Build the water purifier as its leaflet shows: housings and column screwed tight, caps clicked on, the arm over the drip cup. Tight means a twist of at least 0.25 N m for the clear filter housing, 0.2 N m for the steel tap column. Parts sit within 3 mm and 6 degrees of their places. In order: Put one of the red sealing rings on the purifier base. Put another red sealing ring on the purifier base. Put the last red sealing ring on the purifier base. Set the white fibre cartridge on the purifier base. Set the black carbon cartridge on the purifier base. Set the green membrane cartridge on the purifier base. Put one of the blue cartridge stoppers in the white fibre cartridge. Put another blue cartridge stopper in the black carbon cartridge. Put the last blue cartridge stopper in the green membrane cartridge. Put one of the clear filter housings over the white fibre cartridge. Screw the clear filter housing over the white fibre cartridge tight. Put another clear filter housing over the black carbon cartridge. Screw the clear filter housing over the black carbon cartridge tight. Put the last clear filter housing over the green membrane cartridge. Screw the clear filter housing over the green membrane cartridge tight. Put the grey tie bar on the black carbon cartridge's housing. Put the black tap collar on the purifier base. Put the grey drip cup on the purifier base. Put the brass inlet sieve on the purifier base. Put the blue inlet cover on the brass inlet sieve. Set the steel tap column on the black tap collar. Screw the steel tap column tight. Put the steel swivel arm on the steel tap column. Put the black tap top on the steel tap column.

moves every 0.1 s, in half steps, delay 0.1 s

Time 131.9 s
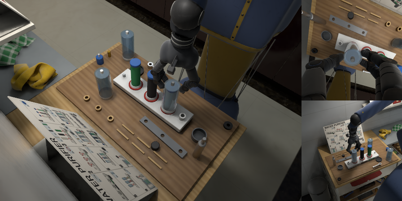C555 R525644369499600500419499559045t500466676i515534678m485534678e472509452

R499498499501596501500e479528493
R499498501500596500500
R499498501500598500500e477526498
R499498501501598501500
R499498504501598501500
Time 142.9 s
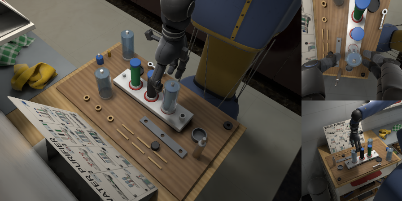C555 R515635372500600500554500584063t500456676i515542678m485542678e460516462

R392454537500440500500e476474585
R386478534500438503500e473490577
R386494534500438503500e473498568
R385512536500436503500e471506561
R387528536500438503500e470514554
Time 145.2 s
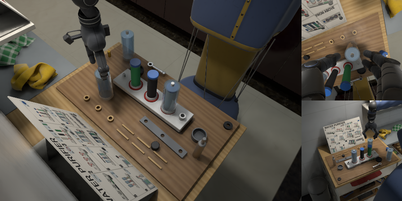C555 R463646388500600500461500592064t500456676i515542678m485542678e442524490

R507526501
R504524504
R503520503t500504500i500496500m500496500e483530500
R503512500t500505500i500495500m500495500
R503508500t500505500i500495500m500495500
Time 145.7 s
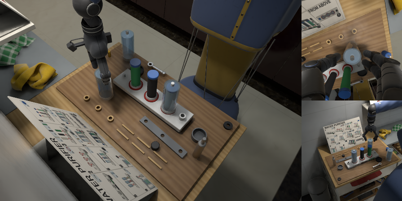C555 R463652389500600501461499592058t500459677i515540678m485540678e440529489

Rt500505500i500495500m500495500
R504498501t500505500i500495500m500495500
Rt500505500i500495500m500495500
Rt500500501i500499500m500495500
Rt500508498i500493498m500494498
Rt500518495i500486497m500487497
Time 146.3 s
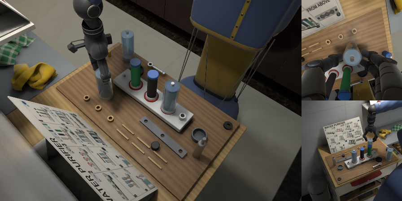C555 R463653389500600501461499592050t500462677i515535679m485534678e440529488

Rt500527491i500481495m500482495
Rt500525492
Rt500525492i500480495m500481495
R503488500
R503476500
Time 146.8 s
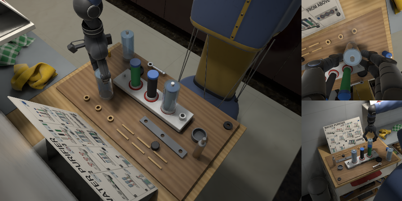C555 R463653389500600501461499592046t500465676i515534678m485534678e440529489

R503448500
R508420500500496500500
R523396497500480500500e527450515
R538386495500462500500e538436509
R556382493500440500500e548430505
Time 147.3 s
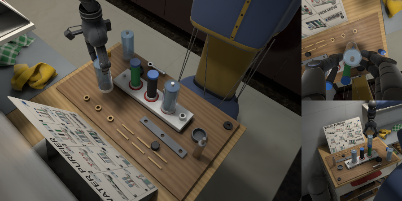C555 R466634388500600500452500587046t500465676i515534678m485534678e446518493

R571386490500424500500e554430499
R578404489500416500500e554438493
R579426490501414499500e549446489
R578456492501416499500
R578478492501416499500
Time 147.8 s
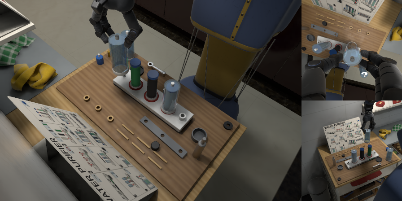C555 R485609386500600500405500532046t500465676i515534678m485533678e460501491

R578492492500416500500
R579496490500416500500e532476475
R573496493501424499500e529478478
R562496493500434497500e522484483
R541496495499456499500e511494491
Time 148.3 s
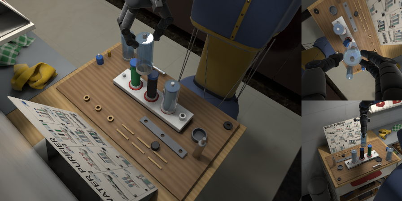C555 R505608384500600501409500458046t500465676i515534678m485533678e469494485

R521498498499478499500e504500496
R508502500e497506497
R504506501500498500500
R504506501500500500500
hold
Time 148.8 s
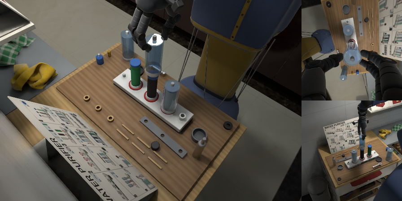C555 R509610383500600500417500444046t500465676i515534678m485533678e470494484

R503498500
hold
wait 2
R504506504499500501500
R504514507
R504516504497500500500
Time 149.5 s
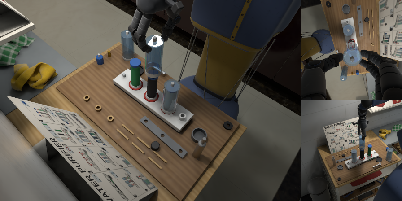C555 R509611384500600500417500444046t500465676i515534678m485533678e469495484

R503518503
R504524501500500500500
R504532501
R504544499
R503554500
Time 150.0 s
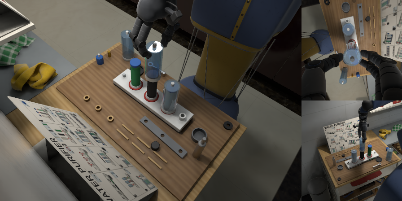C555 R509619384500600499417499444046t500465676i515534678m485533678e465499481

R503560503e481528476
R503562503e483528475
R504558501
R503552500
R503540500
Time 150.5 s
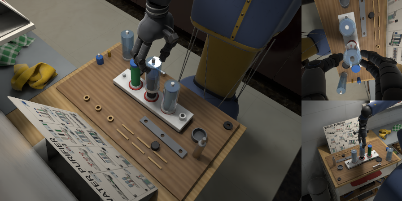C555 R509636384500600500417500444046t500465676i515534678m485533678e461506474

R504528501
R504516501
R503510500
R503506500
R503504500
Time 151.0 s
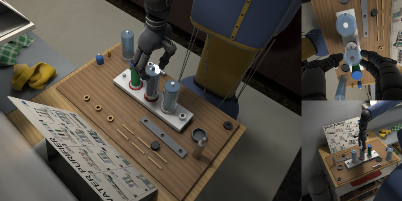C555 R509643384500600499417499444046t500465676i515534678m485534678e460509472

hold
hold
R501500501500540500500e494508497
R501500501500582500500
R501500501500596500500
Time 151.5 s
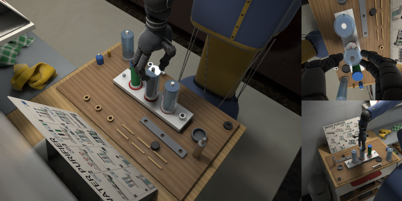C555 R509643384499600499407499462046t500465676i515534678m485533678e459511471

R501500501501598499500e486522495
R501500501501598499500
R501500501500598500500
R501500501500598500500e487522493
R501500501501598501500
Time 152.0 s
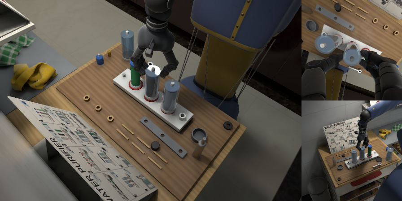C555 R509643383499600499413499550045t500465676i515533678m485533678e455516470

R500500503501598499500
R500500503500598500500e484522499
R500500503500596500500
R500500503501596501500e487520496
R499500504501598499500
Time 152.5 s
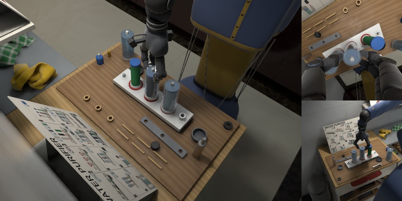C555 R509643383499600500486500599045t500465676i515533678m485533678e452520469

R500500503500598500500e484522499
R499500504501598501500
R499500504501598501500e489520497
R499500504500598500500
R500500506500598500500e484522502
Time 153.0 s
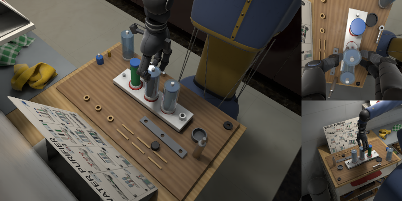C555 R509643383500600501570499571045t500465676i515533678m485533678e449526469

R500500506503598500500
R500500506503596500500e487520502
R500500506500596500500
R502500507500598500500e486522503
R502500507503598500500
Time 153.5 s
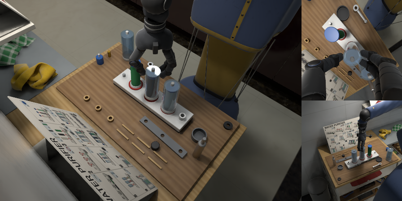C555 R508643383501600500599499489045t500465676i515533678m485533678e446530469

R502500507503598500500e490520499
R502500507501598501500
R503500506500598500500e489522500
R503500506500596500500
R503500506501594501500e491516497
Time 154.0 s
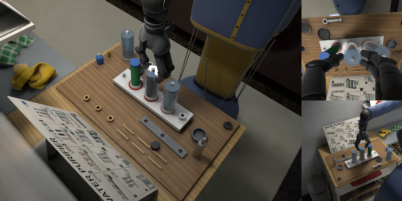C555 R508643384501600499551499414045t500466676i515534678m485534678e443535469

R504500504503594500500t500517495i500485496m500485496
R504500504501594499500t500505499i500495499m500495499e493516499
R503500503500592500500t500499500i500501500m500501500
R503500503501568501500t500498500i500502500m500502500
R503500503503532500500t500497500i500503500m500503500
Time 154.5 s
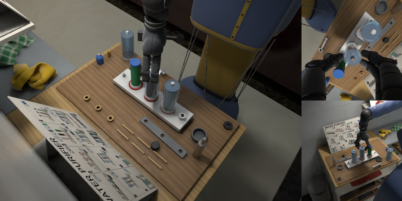C555 R509643384500600498469499405049t500465676i515536678m485536678e442538468

Rt500496500i500503500m500503500
R501500501m500503500
Ri500502500m500502500
Ri500501500m500501500
hold
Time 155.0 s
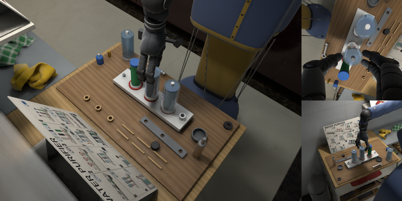C555 R508644384501600500462500407056t500461676i515540678m485539678e442538468

R506498500
Ri500499500
Rt500499500
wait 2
R501494501499460501500e502492507
R501492501499422501500
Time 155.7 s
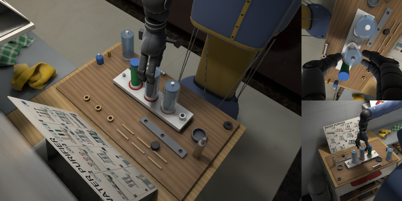C555 R509644384500600499473499404057t500460676i515539678m485539678e442537468

R503492500500408500500e504486507
R501494499500406500500e506486506
R501494499500406500500
R501496501500406500500
R501496501500406500500e506488503
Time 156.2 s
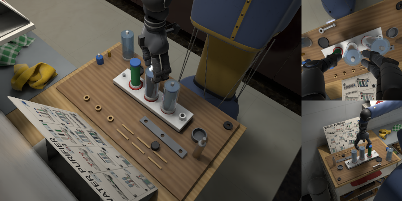C555 R509643384501600500558499418057t500460676i515539678m485539678e444534469

R501496499500406500500
R504496499500406500500e508486500
R504498499500406500500
R503496500499406501500
R501496499499406501500e508484500
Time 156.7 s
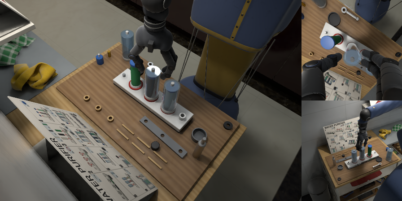C555 R508642384501600501600499494057t500460676i515539678m485539678e446530469

R503498500500406500500
R504498499500406500500e510484498
R504498499500406500500
R503496500499406501500
R503496500499406501500e510484504
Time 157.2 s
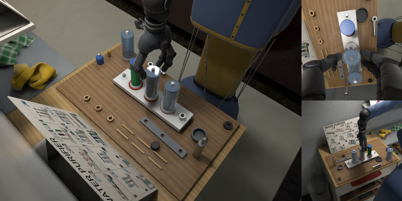C555 R508642384500600501568499574057t500460676i515539678m485539678e449525469

R506496500500404500500
R506496500500402500500e510484501
R506498500500402500500
R504496501500402500500e509484506
R503498503500402500500
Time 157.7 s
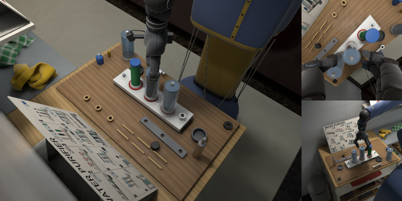C555 R509642384499600501482499598057t500460676i515539678m485539678e453519469

R504496501500402500500e507486507
R504496501500402500500
R504498501500402500500e507484507
R504498501499402499500
R501498501499404499500e506486508
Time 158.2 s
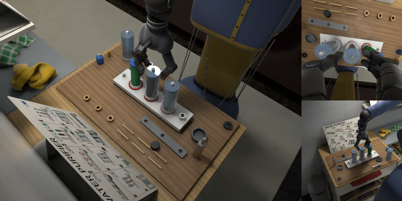C555 R509642384499600500410499544057t500460676i515539678m485539678e456515470

R501500501499406501500i500498500m500499500
R503500500499406501500t500504501i500494500m500495500
R504502501500406500500e507490504
R501502501500418500500t500505500i500494500m500495500
R501500501500454500500t500506500i500499500m500495500
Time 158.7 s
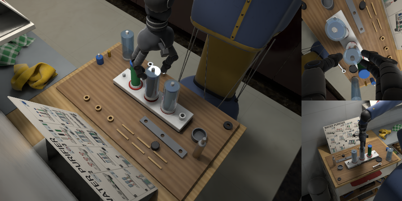C555 R509643384499600499408499461050t500463677i515536679m485535678e459510471

R504498501500486500500t500503499i500497499m500499500
R504498501t500512497i500490497m500492498
Rt500520494i500482495m500485496
R503498500500512500500t500525492i500478494m500481495
R503498500500548500500
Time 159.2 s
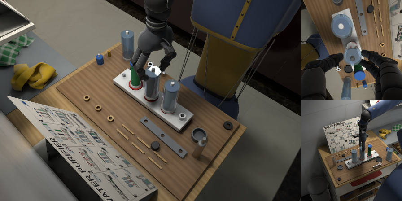C555 R509643384499600499409499458046t500466676i515536678m485533678e459510471

R503498500500580500500i500478494m500481495e489516497
R503498500500592500500t500525492m500482495
R503498500500594500500
R501498499500596500500e486520495
R501498499500598500500
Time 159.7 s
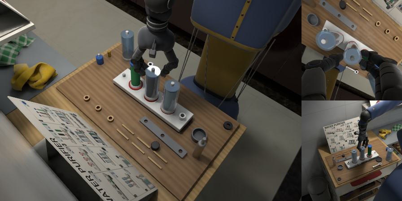C555 R509643384499600500408499539046t500465677i515535678m485532678e456515470

R500498500501598501500e489518495
R500498500501598501500
R499498501500598500500e487520496
R499498501500598500500
R497498503501600501500
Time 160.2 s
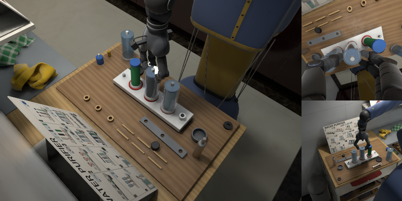C555 R509643383499600500476500597046t500465677i515534678m485532678e453520469

R497498503501600501500e487520499
R497498503501598501500
R497498506501598501500e486520500
R497498506501596501500
R499498507501594501500e487518502
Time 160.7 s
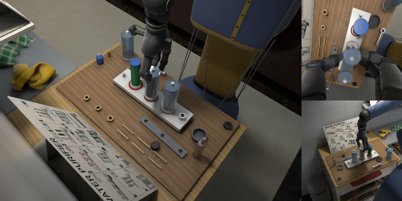C555 R509644383500600501563500578046t500465677i515534678m485532678e449525468

R499498507500594500500
R499498507501594499500e486520503
R500498508503594500500
R500498508503594500500
R500498508500594500500e487520504
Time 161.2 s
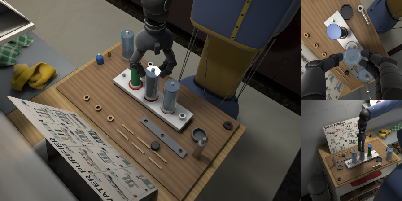C555 R508644383501600501600499500046t500465677i515534678m485532678e446530469

R503498508500594500500
R503498508503594500500e489518500
R504498507501594499500e489520500
R506498506501594499500e490518502
R506498506500594500500e492518500
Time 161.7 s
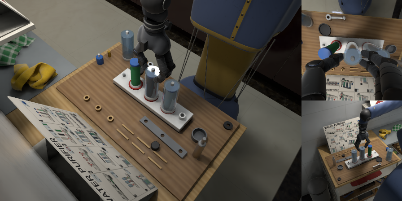C555 R508644384501600500562499422046t500466676i515535678m485533678e444533469

R506498506500594500500e492518500
R507498504501594499500t500521494i500482496m500484496e490518499
R507498504501594499500t500509498i500492499m500493499e491518497
R506498503500594500500t500499500i500501500m500501500e493516499
R507498501500576500500t500498500i500502500m500502500
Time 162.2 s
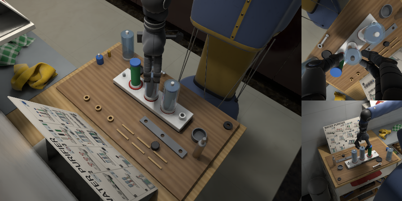C555 R508644384500600499478499402047t500465677i515536678m485534678e442537469

R507500501500538500500t500497500i500503500m500503500
Rt500496500i500503500m500503500
R503498500
Rt500498500i500501500m500502500
Rt500499500
R503498500500496500500t500499500i500499500
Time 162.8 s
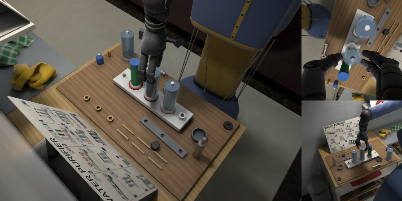C555 R509644384500600499462499407056t500460677i515540678m485538678e442538468

R501496501500464500500
R501492501500428500500e503490506
R503492500500410500500e506484506
R503492500500406500500e506488503
R503494500500406500500e504490504
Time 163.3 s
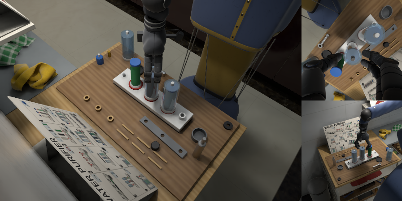C555 R509643384501600500515499401056t500460677i515539678m485539678e443535469

R501496499499406501500
R501498499499406501500
R503496500500406500500e506488500
R503496500500406500500
R503496500500406500500e508486500
